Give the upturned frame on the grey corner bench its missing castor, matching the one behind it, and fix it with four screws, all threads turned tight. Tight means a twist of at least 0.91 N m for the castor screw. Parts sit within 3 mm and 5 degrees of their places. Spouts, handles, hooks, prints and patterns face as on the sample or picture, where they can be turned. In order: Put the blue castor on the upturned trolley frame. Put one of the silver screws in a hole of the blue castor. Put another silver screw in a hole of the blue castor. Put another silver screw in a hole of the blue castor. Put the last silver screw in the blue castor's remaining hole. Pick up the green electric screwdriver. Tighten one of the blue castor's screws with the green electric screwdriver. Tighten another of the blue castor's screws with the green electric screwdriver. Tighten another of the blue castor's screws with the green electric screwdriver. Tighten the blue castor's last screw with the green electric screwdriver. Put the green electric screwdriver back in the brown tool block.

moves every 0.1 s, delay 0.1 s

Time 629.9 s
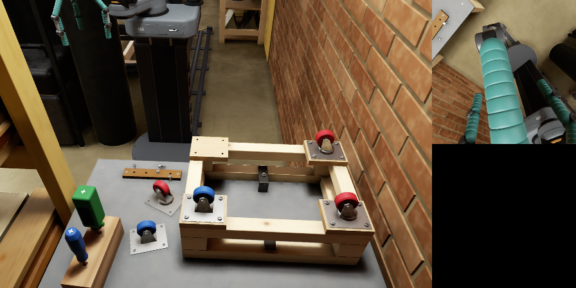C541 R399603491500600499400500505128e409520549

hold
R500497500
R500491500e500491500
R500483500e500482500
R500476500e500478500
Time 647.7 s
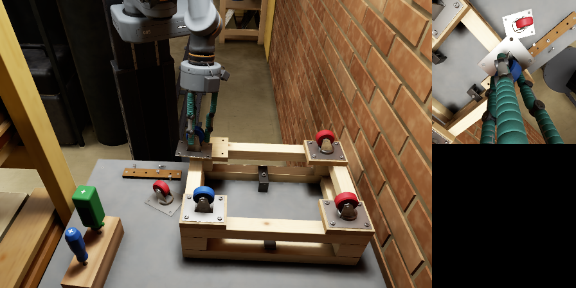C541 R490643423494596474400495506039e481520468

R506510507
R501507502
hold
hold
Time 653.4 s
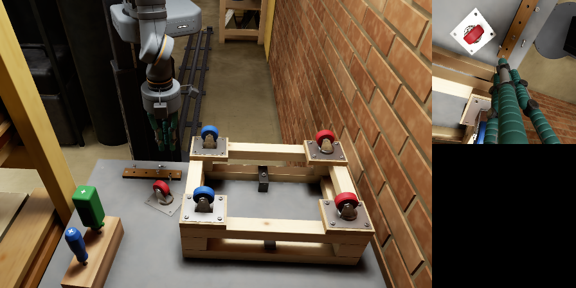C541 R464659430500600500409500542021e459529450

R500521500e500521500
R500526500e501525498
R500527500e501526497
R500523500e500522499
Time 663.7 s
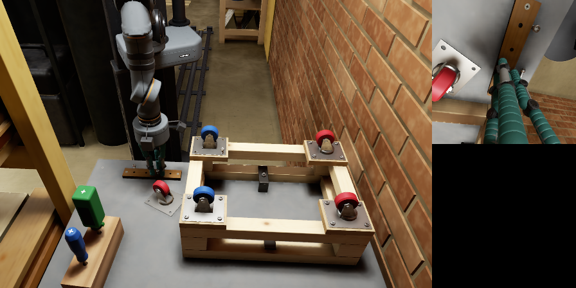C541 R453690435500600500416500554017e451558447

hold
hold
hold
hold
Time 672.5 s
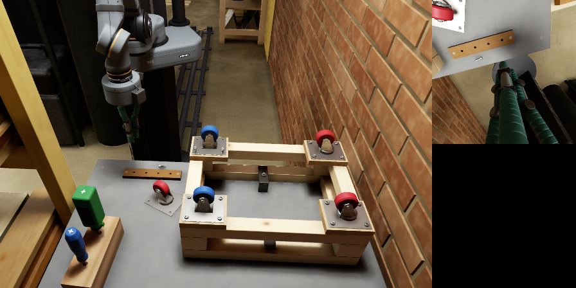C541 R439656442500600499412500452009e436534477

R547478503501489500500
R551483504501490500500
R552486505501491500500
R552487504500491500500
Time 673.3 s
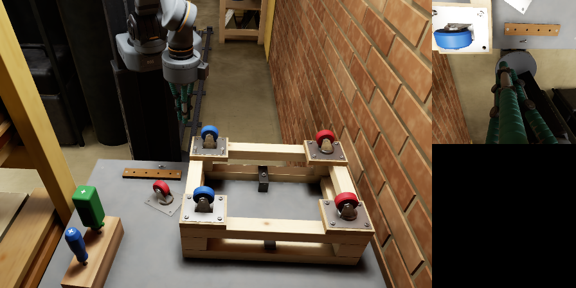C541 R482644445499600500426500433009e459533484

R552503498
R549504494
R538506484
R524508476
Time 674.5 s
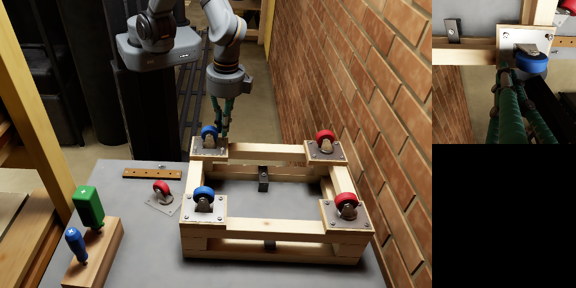C541 R506649437500600500427500432009e476541475

R500508500
R500508500
R500507500
R500506500
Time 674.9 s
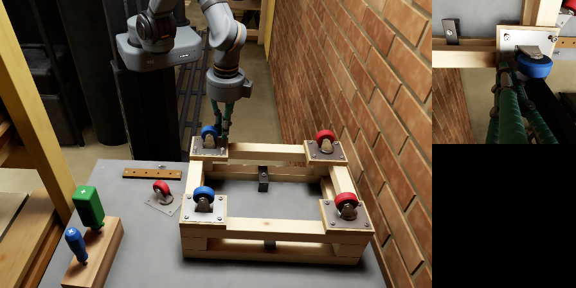C541 R506653437500600500427500432009e477542474

hold
hold
R500502500500500500512
R500500500
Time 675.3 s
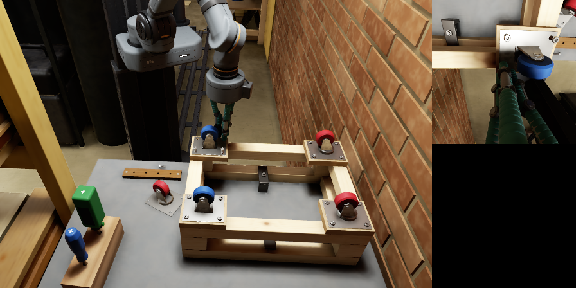C541 R506653437500600500427500432009e477543473

R500495500
R499489502
R493487513
R487488523500502500500
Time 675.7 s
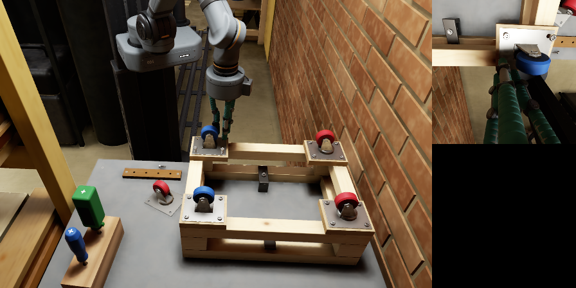C541 R505650438500600500427500432021e476542474

R482492521500508500500
R479497513501514500500
R479500505501517501500
R481499501501518501500
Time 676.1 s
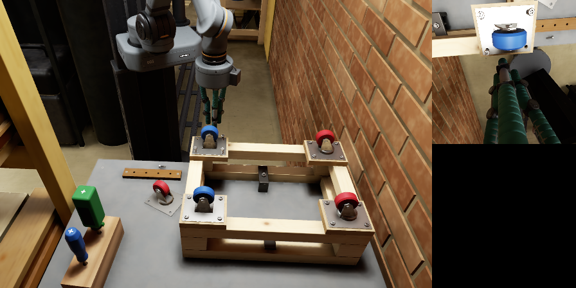C541 R497648445501600500418500443021e471536481

R482499500500518500500
R481499501500518500500
R480499500500518500500
R481499500500518501500
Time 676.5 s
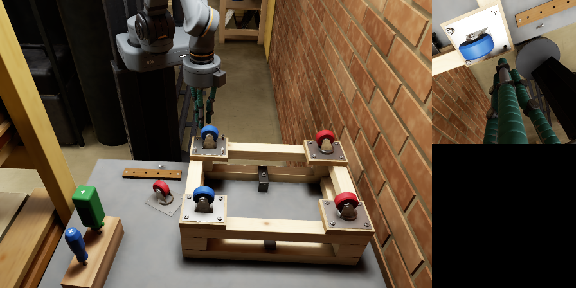C541 R489647445500600500405500467021e466534483

R481499500501518501500
R482499500500518500500
R481499499500518500500
R481499500500518500500
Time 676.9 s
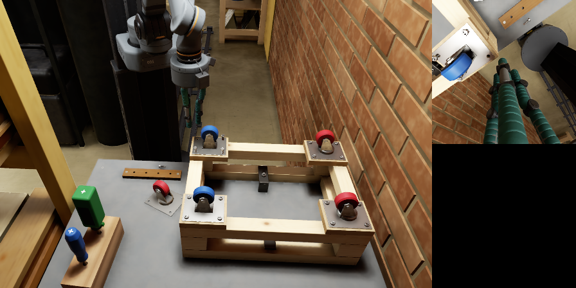C541 R481647445500600500400500494021e461533484

R482502501500518501500
R483505501500518501500
R486509501500518500500
R487513502500518500500
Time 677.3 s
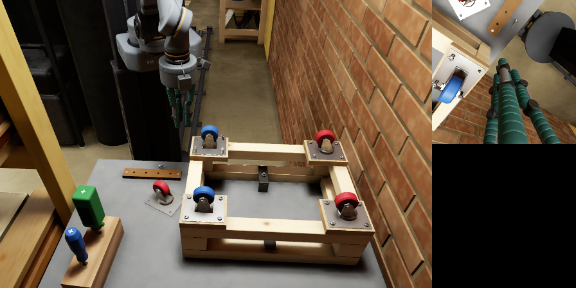C541 R473648445500600500402500521021e458532484

R487515502500518500500
R488516502500518501500
R488516503500518501500
R488516503500518500500
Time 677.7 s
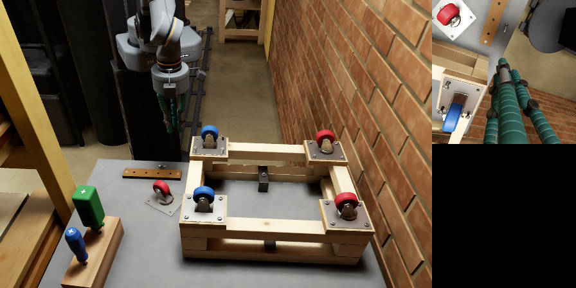C541 R468655446500600500412500547021e457534480

R488516502500518500500
R488516502500518500500
R488516502500518500500
R488516502499518500500
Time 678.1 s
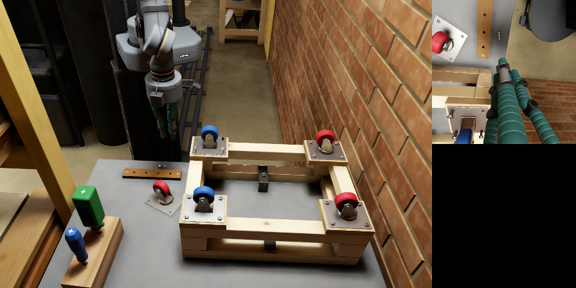C541 R463662447500600501427500569021e456536475

R489515502499518501500
R490515503500518501497
R492513502500518500500
R493512501500518500500
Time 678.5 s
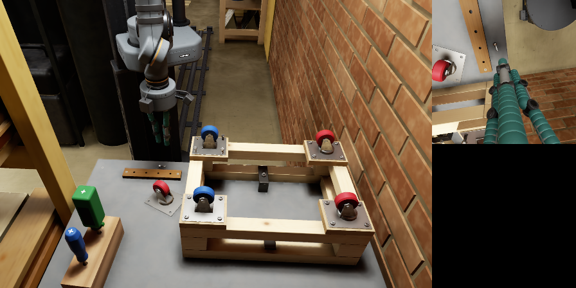C541 R458669448500600500452500588018e455540468

R495510501500517500500
R498508501500518500500
R500506500500518501500
R500506500500518501500
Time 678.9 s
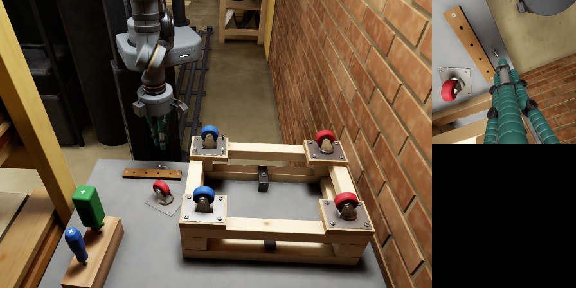C541 R456673448500600500474500596018e454542465

R500506500500518500500
R500506500500518500500
R500507500500518500500
R500507499499517500500
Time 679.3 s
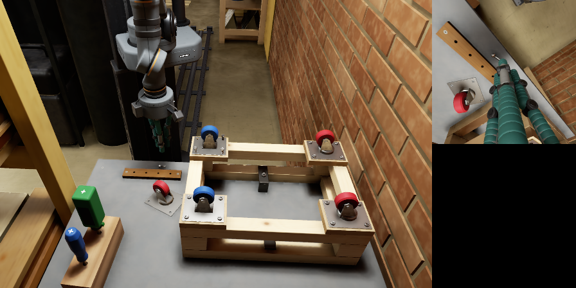C541 R456675448500600501500499600018e455544463

R500506500499518500500
R500506500500518500500e503506501
R500506500500518500500
R501506501500518501500
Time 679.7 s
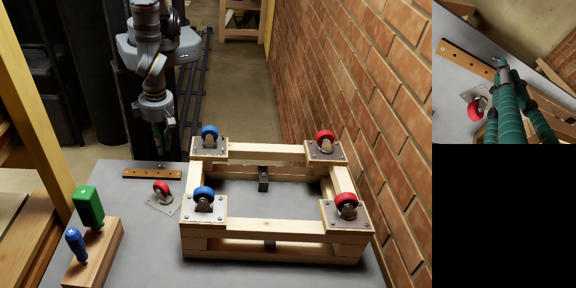C541 R456679448501600500530500595018e456547462

R500506500500518501500
R500507500500518500500
R500506500500518500500
R500506500500517500500
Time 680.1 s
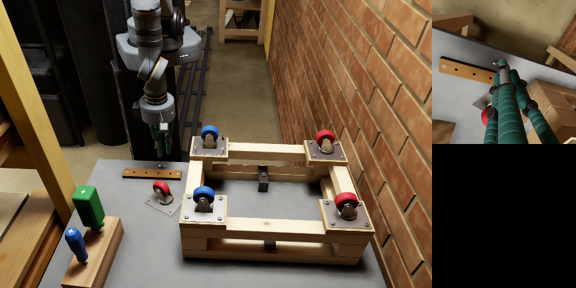C541 R456681448500600500555500584018e456550460

R500506500500518500500
R500506500500518500500
R500506500500518500500
R500507500500518501500
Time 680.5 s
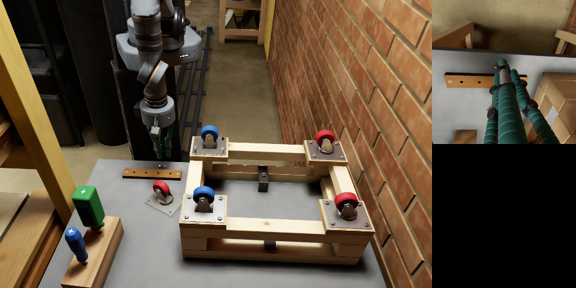C541 R456684448500600500573499569018e456552459

R500507500500518501500e502506499
R500506500500518500500e500506499
R500506501500518500500e499505496
R499506500500517500500
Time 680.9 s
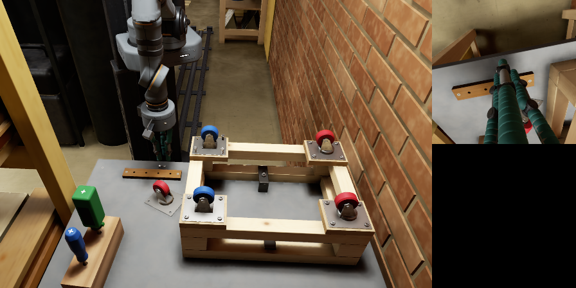C541 R457686448500600500589500546018e457554458

R499506500500516500500
R501504500500513500500
R501503501500509500500
R500503500500506500500
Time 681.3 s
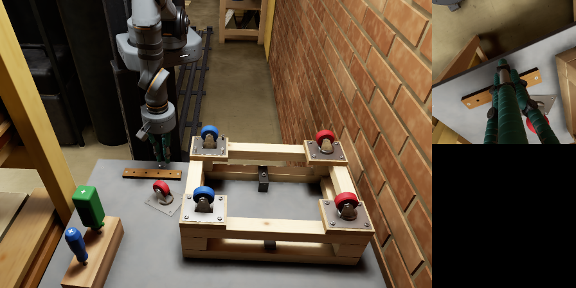C541 R457689448500600500597500525018e457557457

hold
hold
hold
R496501496500498500500
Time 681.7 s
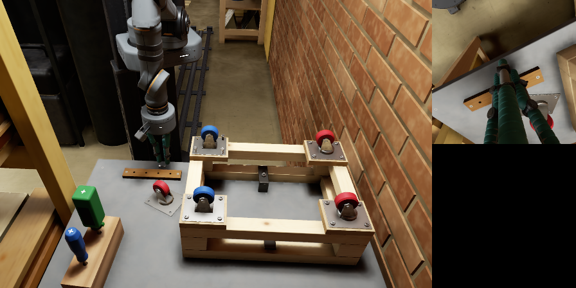C541 R456689448500600500597500522018e457557457

R493503493500496500500
R491506491500495500500
R493508492500496500500
R496510495
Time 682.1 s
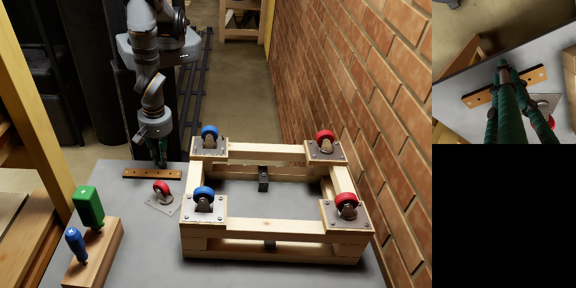C541 R453691445500600501596500528018e454558454

R499509498
R500506500
hold
hold
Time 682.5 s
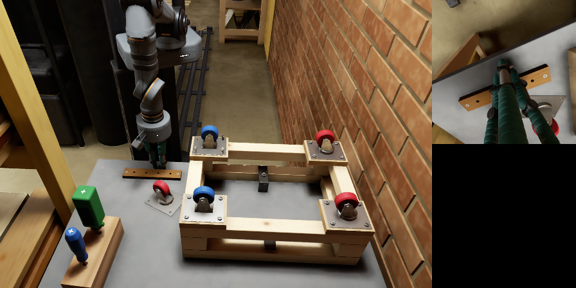C541 R453694445500600500596500529018e454562453

R500501500500500500491
R500501500500500500491
R500501500500500500491
R500501501500500500493
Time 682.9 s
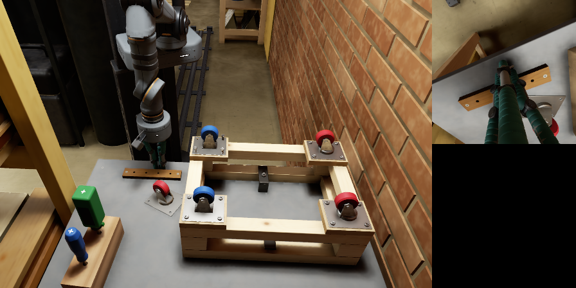C541 R453694444500600500596500529009e454562453

hold
hold
hold
hold
hold
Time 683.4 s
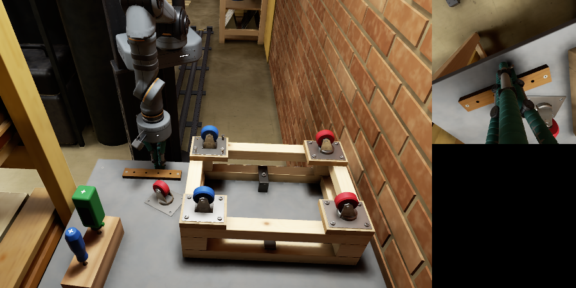C541 R453694445500600500596500529007e454562453

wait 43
R500495500
R500489499
R500485499500498500500e498485496
R500485498500496500500e497485495
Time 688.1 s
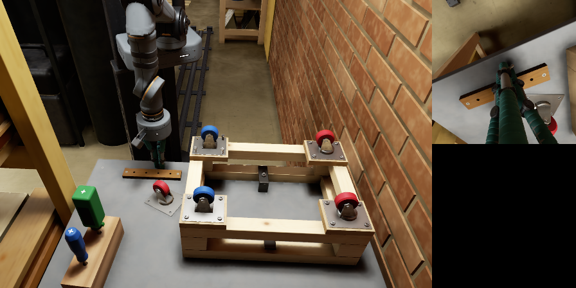C541 R453692445500600500596500529007e454560454

R499485497500495500500
R500484497500495500500
R501485498501493500500
R500486497501492500500
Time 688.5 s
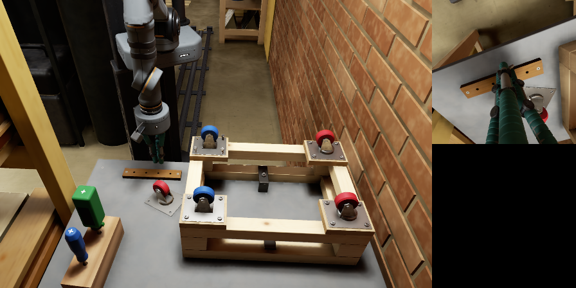C541 R453685444500600500594500535007e453553454

R499486496500491500500e491488501
R499485496500490500500e490486502
R498478495500486500500e490483511
R499473494500483500500
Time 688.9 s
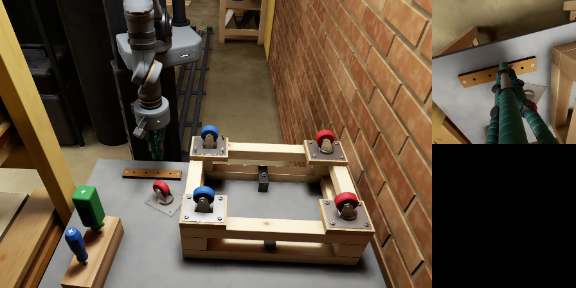C541 R453678442500600500587500549007e450546458

R501472494500482500500
R500472493500482500500
R499472492500482499500
R499472492501482499500
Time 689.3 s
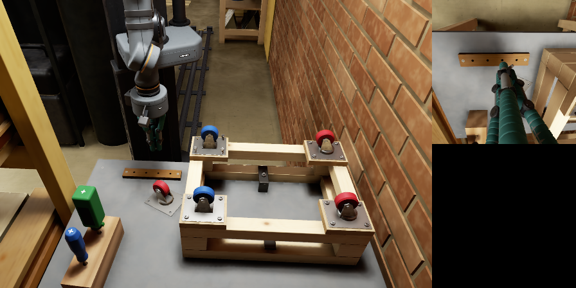C541 R453667440499600500574501568007e448540465

R500473493501482499500
R501474493500482499500
R502477493499483496500
R503482494499484494500
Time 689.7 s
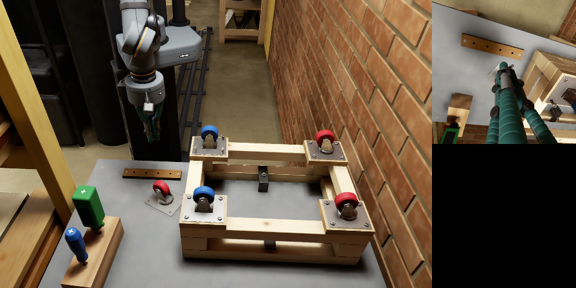C541 R453654436501600500550500587007e444535475

R504488495499485491500
R505491495499486489500
R505492496498486488500
R505493496497487487500
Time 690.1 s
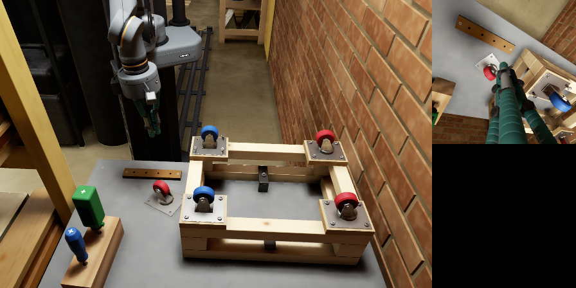C541 R454649434513599499532496595007e439534476

R506493496496487487500
R506492496496487488500
R506492496496487488500
R505492496495487488500
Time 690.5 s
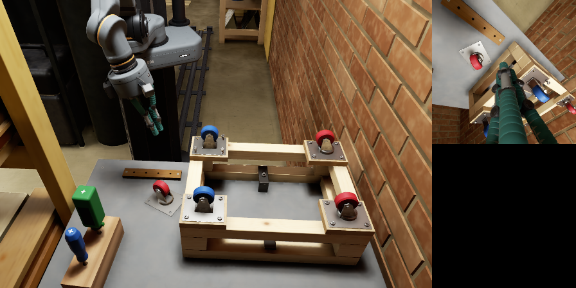C541 R457646433530595498512498599007e431534476

R505492496494487487500
R505492496493488487500
R506492497493488488500
R506492497492488488500
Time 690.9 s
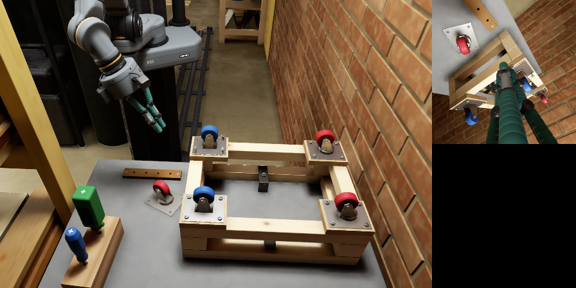C541 R459642431549587498492507599007e423536474

R506494497490489488500
R507496497489490488500
R508498499487492489500
R509501500485493490500
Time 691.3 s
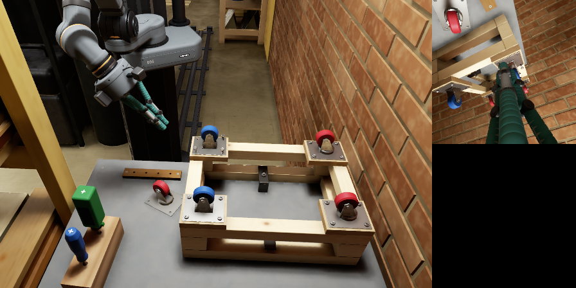C541 R463639430563577494479524595007e417538472

R509503500483494491500e487506498
R510505501482495492500
R509506502481496492500
R510507502481497492500
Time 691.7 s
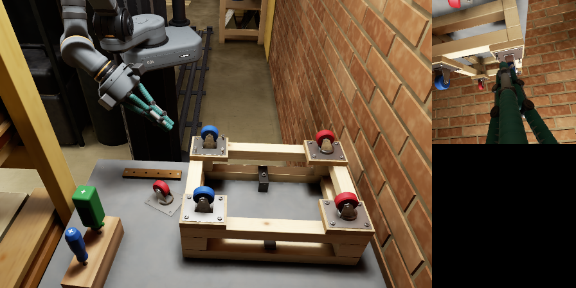C541 R466641430572567484476546585007e414540471

R510508501481498493500e493518484
R509507501481498494500e494523487
R509506502481498494500e497528488
R510506502480498494500e500531488
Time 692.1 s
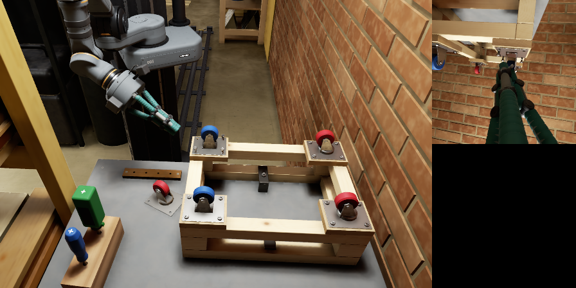C541 R470644430579553470480570568007e411547465

R510507501480499494500
R509507501480499494500e506539491
R509506502481500495500
R509505503481500495500
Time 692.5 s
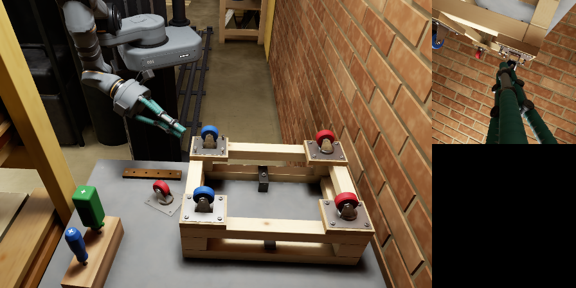C541 R474647431584535458486588545007e412562460

R510506502480501495500
R509507501481501495500
R508506501483501496500
R507504502485502496500
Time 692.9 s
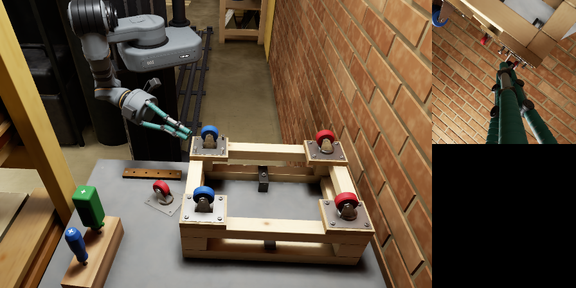C541 R478650432585516450493598519007e418580460

R505503502490502497500
R503502501494501499500
hold
R500501500
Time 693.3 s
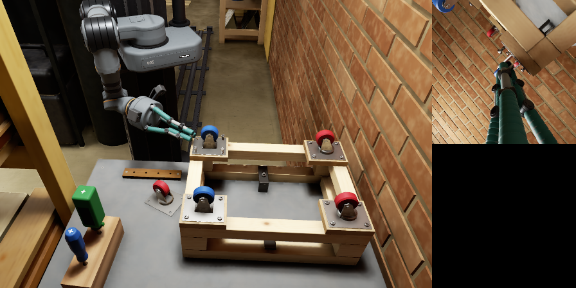C541 R481651433584504446497600502007e421590463

hold
hold
R502500503500500499500
R504500507499500498500
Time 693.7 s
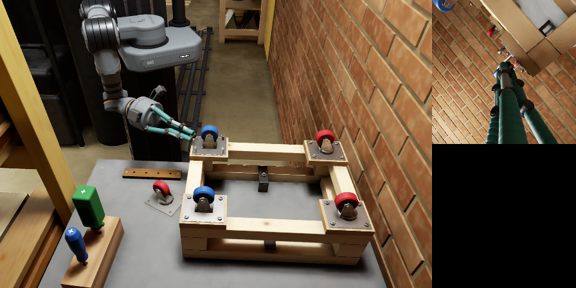C541 R481651433584504446497600502007e422591463

R508501512498500498500
R509502514498500498500
R507504510
R503506504
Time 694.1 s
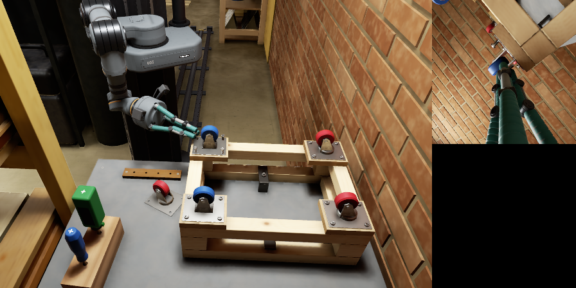C541 R484652438584500446500600500007e426594467

R501507501
R500507500
R500505500
R500504500
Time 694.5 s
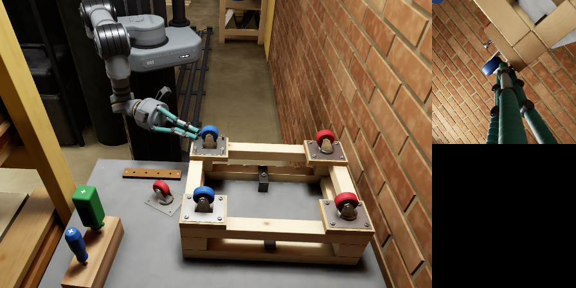C541 R484655438584500446500600500007e426597467

hold
R500502500
hold
hold
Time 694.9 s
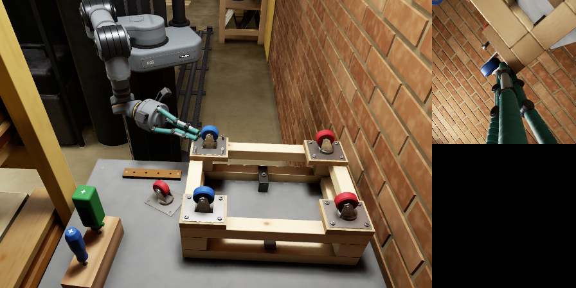C541 R484655438584500446500600500007e426598467

R500500500
R500499500500500500512
hold
hold
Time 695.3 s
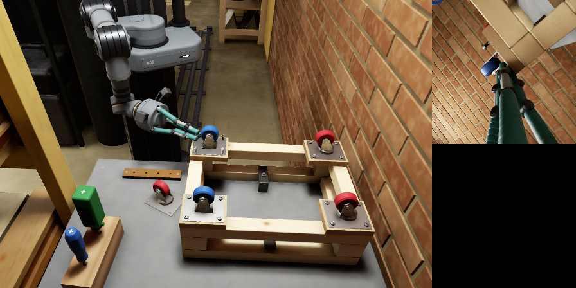C541 R484655438584500446500600500010e426597467

hold
hold
hold
R500499499501500500505
R500498500
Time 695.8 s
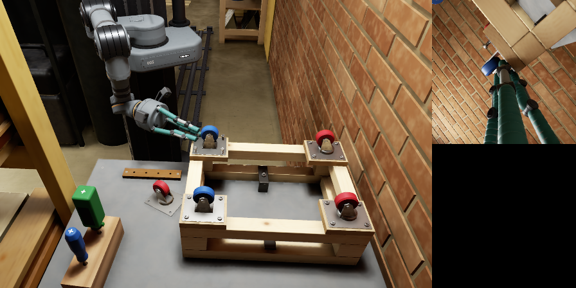C541 R484655438584500446500600500019e426597467

R500498500
R498499502
R492498505
R487498508
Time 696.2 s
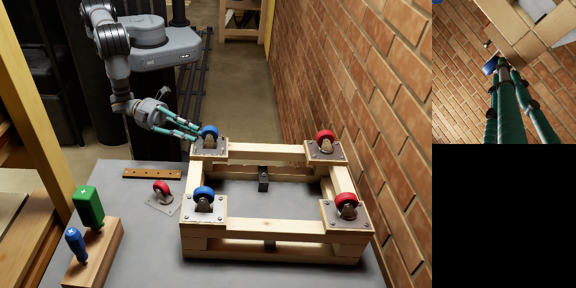C541 R484654439584500446500600500024e425596468

R487497508
R489496507499500501500
R487495506499500504500
R485493505499499508500
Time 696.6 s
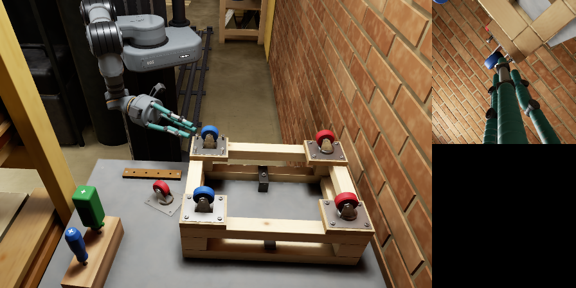C541 R478653442584501446499600500024e419593469

R487494500499499513500
R492496495498499516500
R495497492498499518500
R495497492498499518500
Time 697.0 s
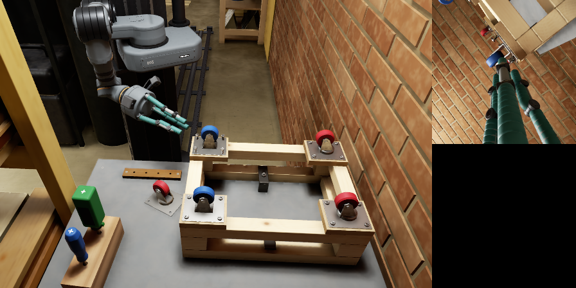C541 R473650442583514446482598498024e415583467

R495497493498498518500e499458509
R495497493498497518500
R494496493498497518500e498458518
R494497493499497518500
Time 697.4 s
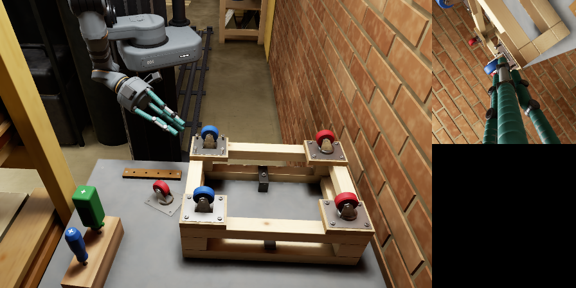C541 R471649439578534448457590494024e415565469

R494497493499496518500e500463522
R494498494499495519500e500465526
R493497494500495518500e499471525
R492496493500495518500e500475521
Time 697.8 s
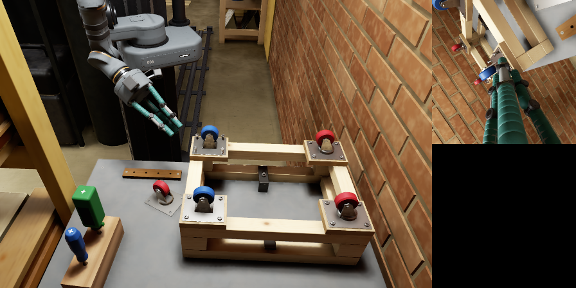C541 R469648435570553452435575489024e415550478

R491496489500494518500e499478519
R489496485500494518540
R485495479501494518540
R482493474501493517540
